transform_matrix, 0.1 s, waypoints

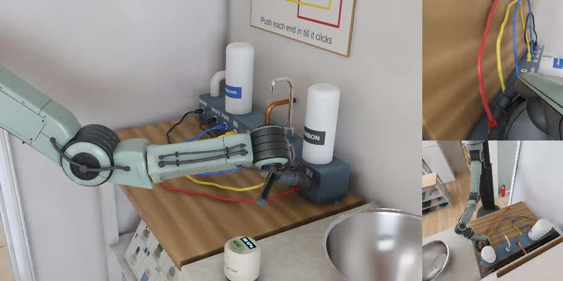R 849 74 899, 76 21 -62, -40 90 -17, 1, tips 17 41 128, 25 69 131, 8 55 76, -14 52 67. Base. Camera 568 -889 1465, 6 91 -41, 100 -7 0
matrix: -0.521 -0.397 0.756 0.849 -0.376 0.902 0.214 0.074 -0.766 -0.173 -0.619 0.899; gripper: 0.001; thumb: 0.017 0.041 0.128; index: 0.025 0.069 0.131; middle: 0.008 0.055 0.076; ring: -0.014 0.052 0.067
base: 0.000 0.000 0.000

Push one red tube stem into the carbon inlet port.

matrix: -0.521 -0.398 0.755 0.845 -0.377 0.901 0.214 0.072 -0.765 -0.173 -0.620 0.899; gripper: 0.000; thumb: 0.019 0.052 0.124; index: 0.026 0.057 0.124; ring: -0.014 0.053 0.066
